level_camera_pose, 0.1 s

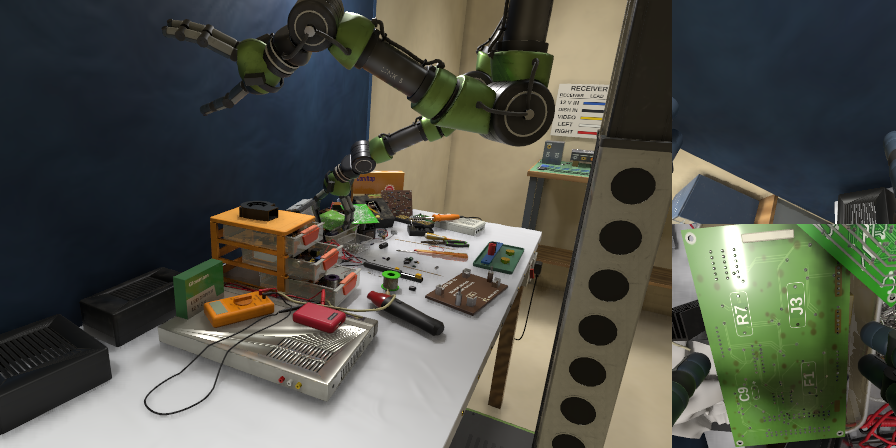R -1 394 1315, -12 98 13, 85 17 -50, 97, tips 0 -57 146, 12 56 147, -12 56 147. L -241 -19 763, -99 9 15, 15 83 53, 126, tips 0 75 145, 12 -74 147, -12 -74 147. Base. Camera 475, 1 30 95, 100 -3 0
R500599579488598513585517450097t500500500i500500500m500500500 L440495441401509515515583553126t500500500i500500500m500500500 B500500500

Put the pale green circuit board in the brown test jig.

R500599579488598513585517450096t500502500i500499500m500499500
